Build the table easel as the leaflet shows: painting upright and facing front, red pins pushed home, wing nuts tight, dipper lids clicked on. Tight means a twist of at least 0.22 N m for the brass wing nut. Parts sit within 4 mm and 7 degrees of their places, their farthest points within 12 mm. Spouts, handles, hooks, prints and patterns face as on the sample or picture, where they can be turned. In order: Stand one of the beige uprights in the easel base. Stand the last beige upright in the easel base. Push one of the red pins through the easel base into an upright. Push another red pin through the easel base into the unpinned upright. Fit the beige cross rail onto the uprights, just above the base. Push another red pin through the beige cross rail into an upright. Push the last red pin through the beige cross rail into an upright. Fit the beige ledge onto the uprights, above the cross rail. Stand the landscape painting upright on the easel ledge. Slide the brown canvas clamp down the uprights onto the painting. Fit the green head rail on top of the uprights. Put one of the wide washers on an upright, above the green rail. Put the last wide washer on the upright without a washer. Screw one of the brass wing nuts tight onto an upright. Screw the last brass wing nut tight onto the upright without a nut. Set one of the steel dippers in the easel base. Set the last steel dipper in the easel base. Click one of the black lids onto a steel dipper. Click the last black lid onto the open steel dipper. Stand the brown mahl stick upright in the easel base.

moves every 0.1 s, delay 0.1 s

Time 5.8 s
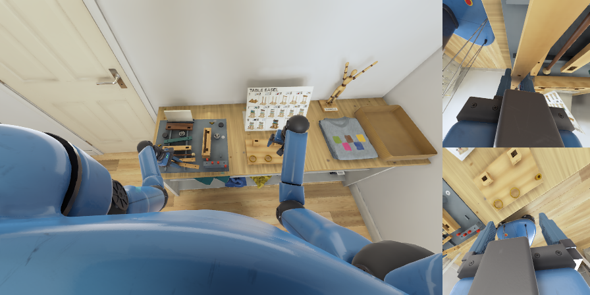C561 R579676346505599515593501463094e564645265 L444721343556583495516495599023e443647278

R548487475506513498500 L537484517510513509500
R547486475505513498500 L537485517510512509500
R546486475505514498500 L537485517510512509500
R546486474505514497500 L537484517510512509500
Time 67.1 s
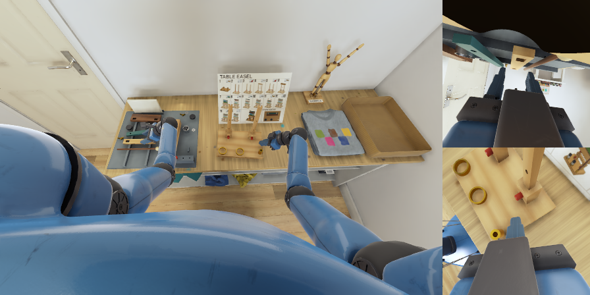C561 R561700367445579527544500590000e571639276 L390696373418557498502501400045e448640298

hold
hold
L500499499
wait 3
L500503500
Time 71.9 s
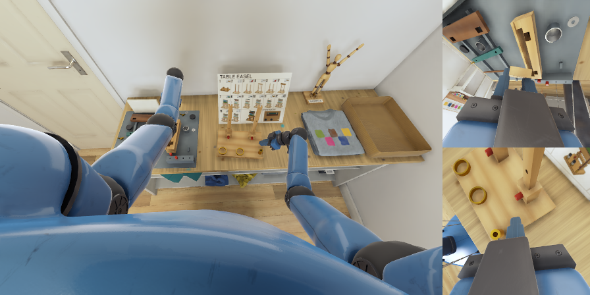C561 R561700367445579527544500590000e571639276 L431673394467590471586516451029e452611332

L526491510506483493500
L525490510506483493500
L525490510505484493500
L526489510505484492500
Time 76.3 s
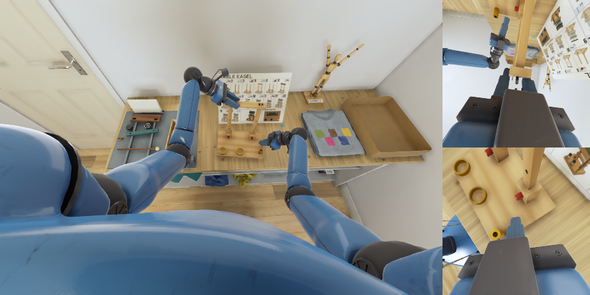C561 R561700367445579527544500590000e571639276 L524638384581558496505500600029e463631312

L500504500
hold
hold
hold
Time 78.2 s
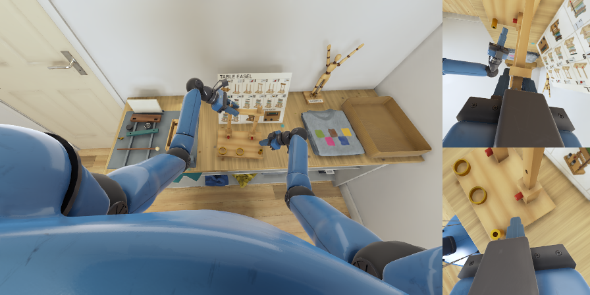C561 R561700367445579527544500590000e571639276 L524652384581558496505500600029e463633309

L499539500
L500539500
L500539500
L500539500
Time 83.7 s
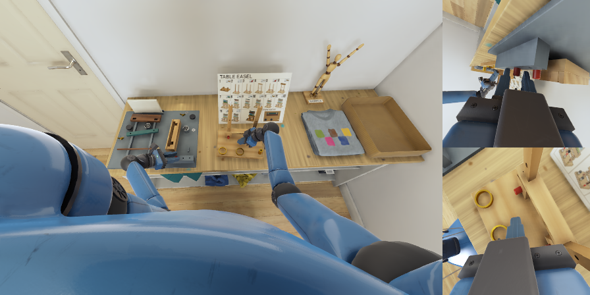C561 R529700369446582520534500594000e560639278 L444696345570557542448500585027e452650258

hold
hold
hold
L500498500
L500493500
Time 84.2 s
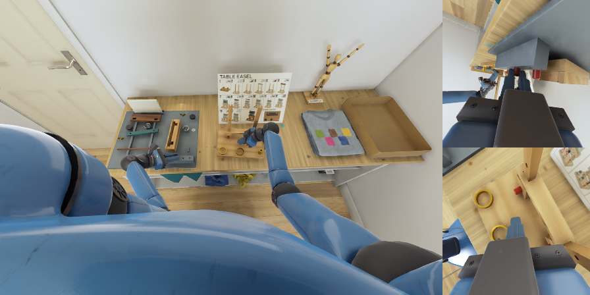C561 R530700369446582520534500594000e560639278 L444696345570557543448500585012e452650258

L500487500
L500478500
L501472500501501501500
L505472502502504503500
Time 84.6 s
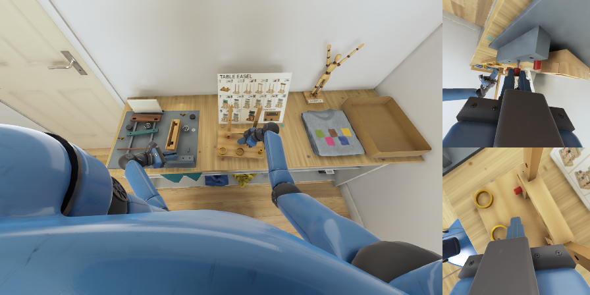C561 R530700369446582520534500594000e560639278 L444691345570557543448500585012e453650258

L510477504503508506500
L513489506504511509500
L515499507506513510500
L516505507506513510500
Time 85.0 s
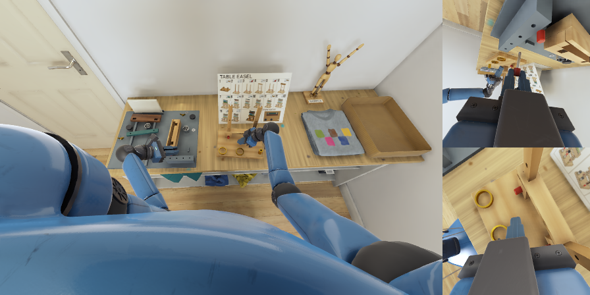C561 R529700369446582520534500594000e560639278 L448682346569562538458492590012e452650259

L517506507506513511500
L518506506506513511500
L518506505506513511500
L517505505507512511500
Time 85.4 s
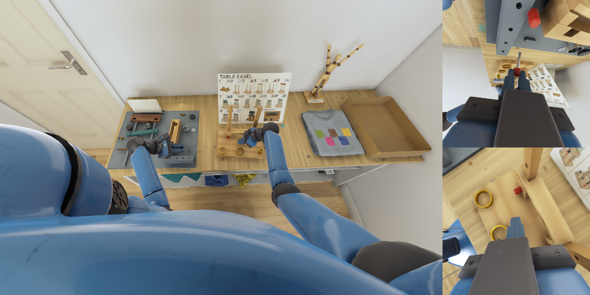C561 R530700369446582520534500594000e560639278 L455684349565570530479478595012e452650260

L517504505507512511500
L518504504507512511500
L518502505508512511500
L518501504508512511500
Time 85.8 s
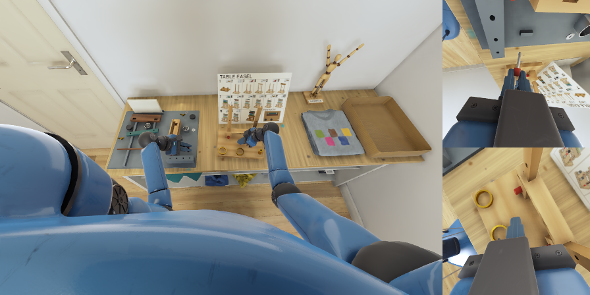C561 R530700369446582520534500594000e560639278 L463686352557578526502467594012e453650260

L518501504508512511500
L518500504508512511500
L518499504508512511500
L518499504508512511500
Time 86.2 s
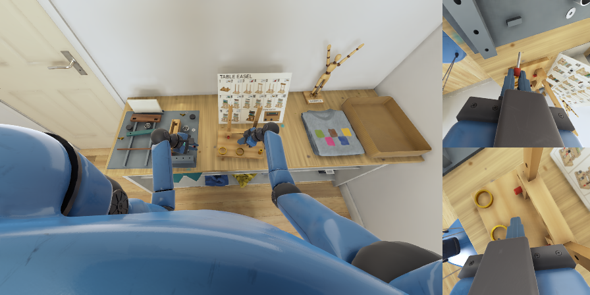C561 R529700369446582520534500594000e560639278 L470687353549583526523459588012e453650260

L518499505508511511500
L517499505508511511500
L517499505508512511500
L517499505507512511500
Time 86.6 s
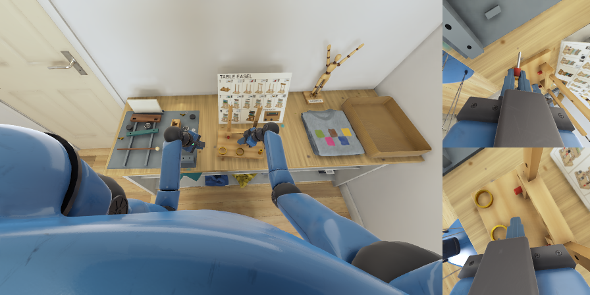C561 R529700369446582520534500594000e560639278 L478687356539588528545455577012e454650260

L518500506507512511500
L518500506507513511500
L517499506507513511500
L517499506507512511500
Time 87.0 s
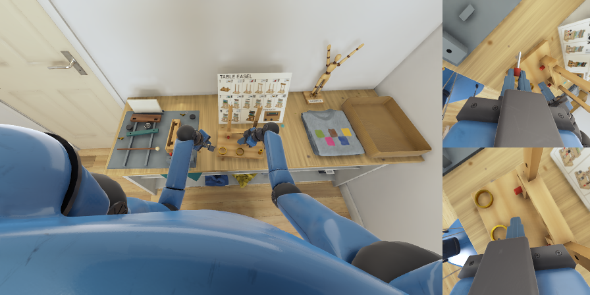C561 R529700369446582520534500594000e560639278 L486687358529590532566457561012e455650263

R500500500 L518500506507512511500
R500504500 L518499506507512511500
R500509499 L518498505507512511500
R499512498 L517497505508512512500
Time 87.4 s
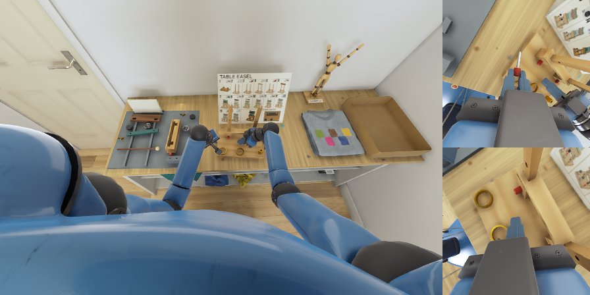C561 R530701369446582520534500594000e560639279 L495686361519591538585466540012e457650266

R499512497 L517497505508512512500
R500510496 L518496504507512511500
R500512494500500500500 L518496504507512511500
L518497505508512511500
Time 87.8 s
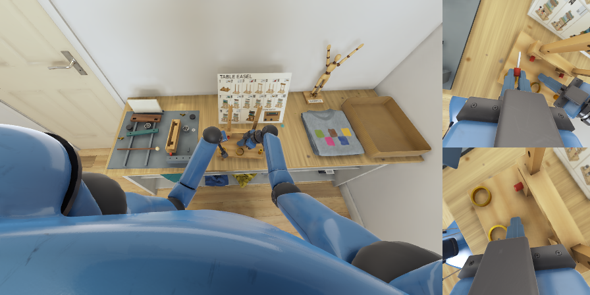C561 R529704369445581521534499594000e560639279 L502685364510589545596479520012e460649268

L519498506508511511500
L518501508507510510500
L516505509506510508500
L510509509504507505500
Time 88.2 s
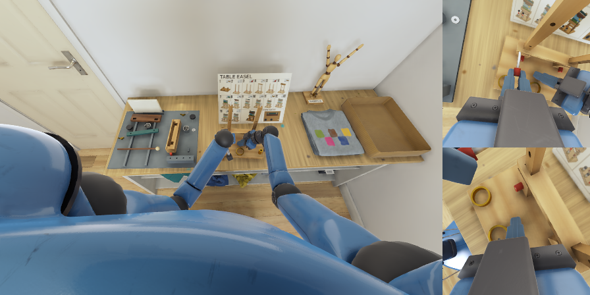C561 R529704369445581522535498594000e560639278 L510684366505584553600492503012e463649270

L505510509502503503500
L502507506
hold
hold
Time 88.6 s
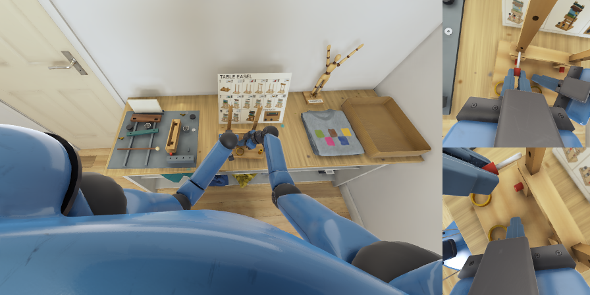C561 R529704369445581522535498594000e560639278 L513688369503582557600500495012e465649272

hold
hold
L500501502
L500502502
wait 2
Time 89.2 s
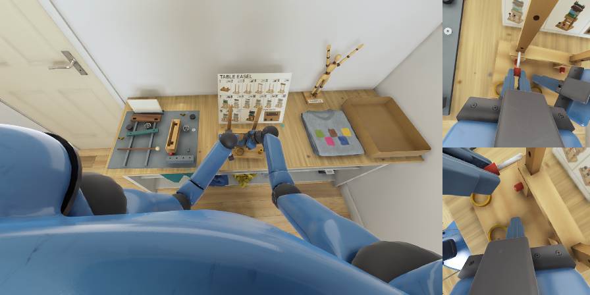C561 R529704369445581522535498594000e560639278 L513688369503582557600499495012e465649272

hold
L501500502499500500500
L502500504498500500500
L502500505497500500500
L502500506
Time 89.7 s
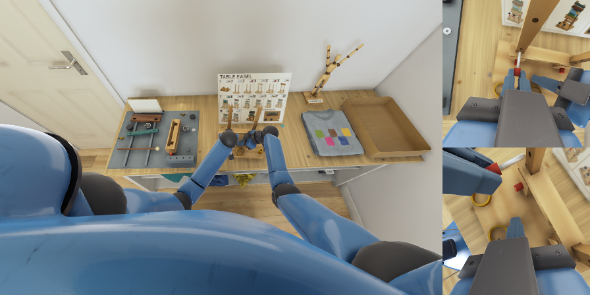C561 R529704369445581522535498594000e560639278 L514688370503583556600499495012e465648273

L502500508
L501501509
L501501510
L501501511
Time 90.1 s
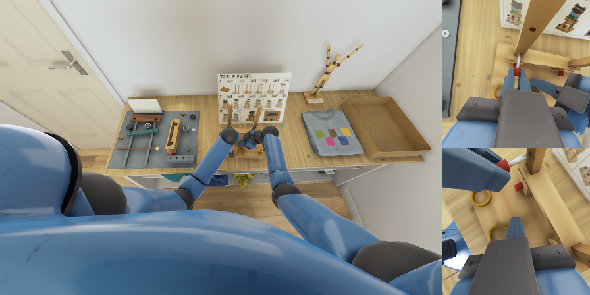C561 R529704369445581522535498594000e560639278 L514688373503584555600499495012e467648275

L501500514
L501500517
L501500519
L501500518
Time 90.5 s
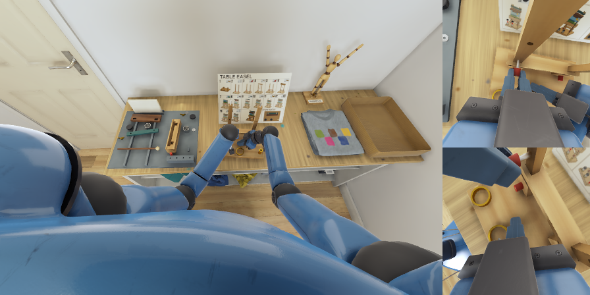C561 R529704369445580522535498594000e560639279 L514688377503584554600499495012e468647279

L501500517
L501500516
L501500512
R500513494 L501499510501499500500
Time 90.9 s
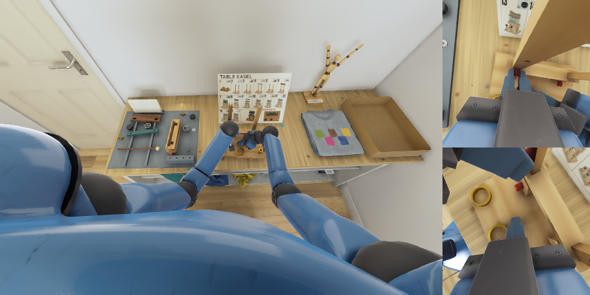C561 R529704369445580522535498594000e560639279 L515688381503584554600499495012e470645283

hold
hold
R500512496 L501500507
R500511497 L501500504502500500515
R500510498
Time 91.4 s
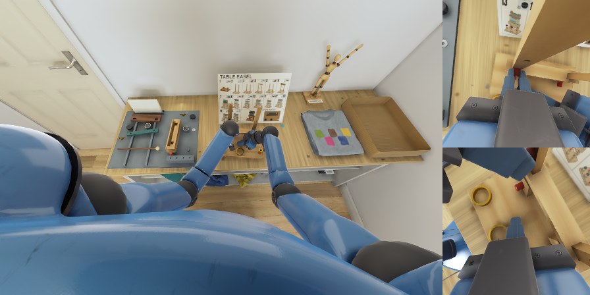C561 R529704369445580522535498594000e560639279 L515688381503584554600500495012e470645283

R500510499 L501499504
L500495500
L499490493500500500500
L498484483499500501500
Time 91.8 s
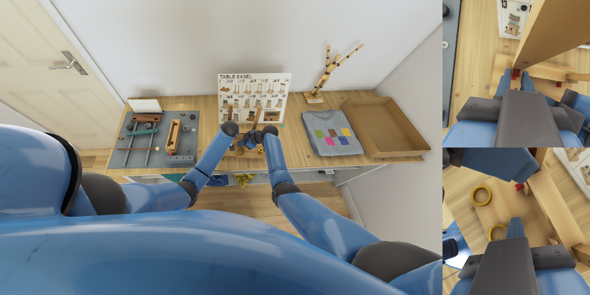C561 R529704369445581521534499594000e560639280 L515687381503584555600500495027e470645282

R500509499 L495480477498501502500
R500504499 L487487480495505506500
R500497499 L478499486491509511500
R501486499 L473507492490510512500
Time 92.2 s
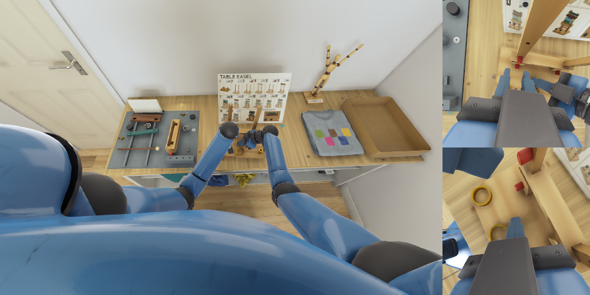C561 R529704369445581521534499594000e560639279 L513680373502585553600502493027e467647277

R504477500 L473509495490510512500
R519485499500502501500 L472509495490511512500
R535498500501503502500 L472508494490511512500
R545502500501504502500 L473507494490511512500
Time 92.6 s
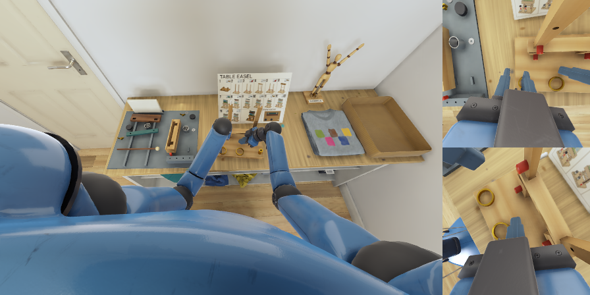C561 R533698368445581521536500593000e561640276 L500683368492592539595519474027e466647278

R549501500501505502500 L474505494490511512500
R546500500500504501500 L473504493490511513500
R539500500500504501500 L472504492491511513500
R526502500 L472503492491511512500
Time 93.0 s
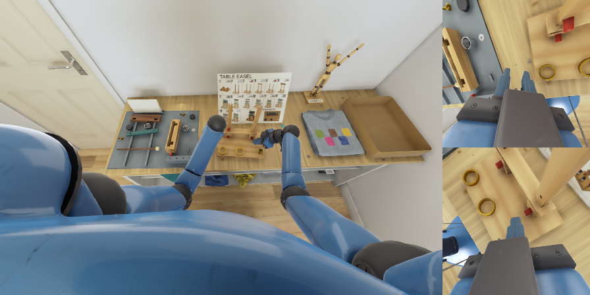C561 R551698368444579525541500591000e568639276 L489685366482594528585529457027e465647279

R513506499 L471503491490510512500
R504505500 L472503492490510512500
R501502500 L472504492490510512500
L472504492490510512500
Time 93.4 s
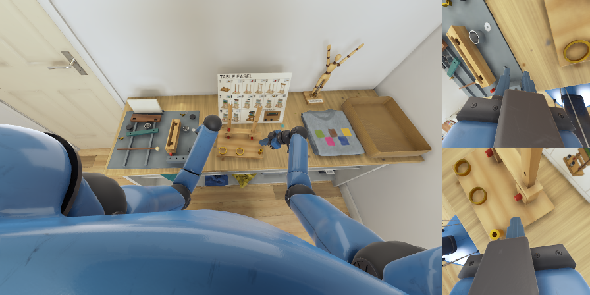C561 R561700368444579527543500590000e572639277 L475687362467593517569536437027e464647279

L473504492490511512500
L473504492489511512500
L472504493489510512500
L472503493489510511500
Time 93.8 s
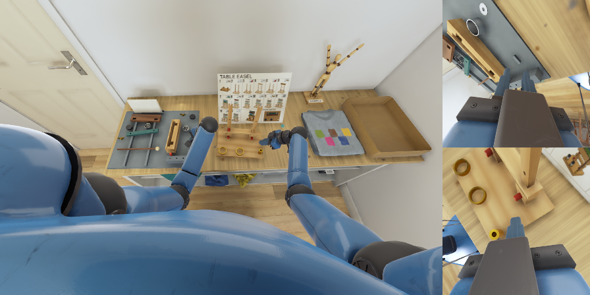C561 R561700368445579527543500590000e572639277 L463689358453588509550535421027e462647279

L473502493489510511500
L473501492489510511500
L474498492489510511500
L474496493489510512500
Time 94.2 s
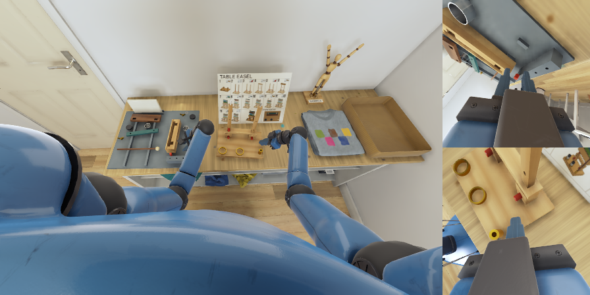C561 R561700368445579527543500590000e572639277 L451690355440580503532528409027e461648277

L475494493488509512500
L476492492488509511500
L476492492488509511500
L478496492489508511500
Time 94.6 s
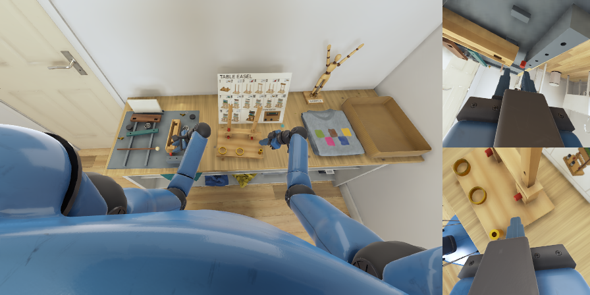C561 R561700368445579527543500590000e572639277 L439687352427569500514514402027e459648275

L481502493490507510500
L488508495494504506500
L495511498497502503500
L499508499
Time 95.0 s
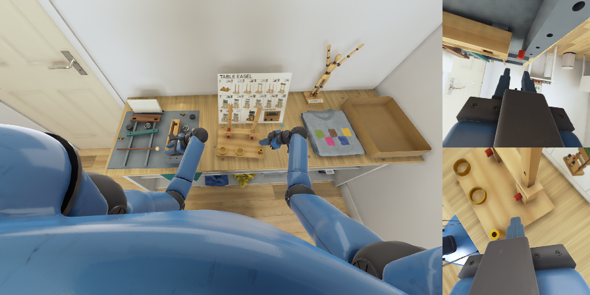C561 R561700368445579527543500590000e572639277 L432688349419558498503501400027e458649273

hold
hold
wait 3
L500499500
L500499499
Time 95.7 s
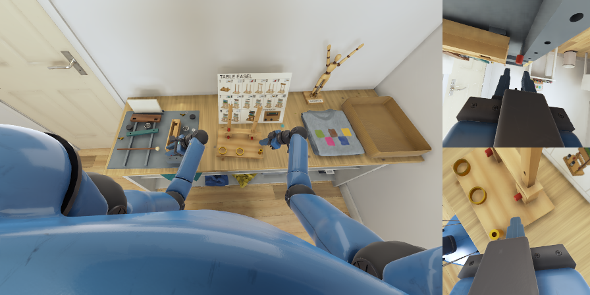C561 R561700368445579527543500590000e572639277 L431690349418557498502500400027e458649273

hold
hold
hold
L500506500
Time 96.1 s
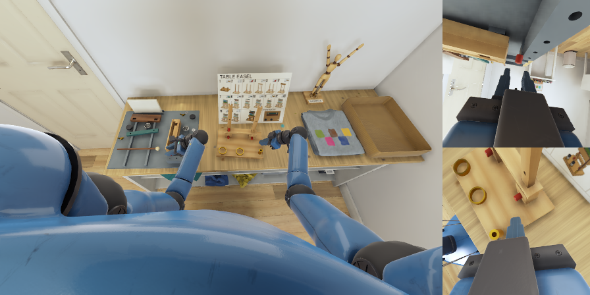C561 R561700368445579527543500590000e572639277 L431690348418557498502500400027e458649273

L501512501
L501514500
L500513500
L500508500500500499500
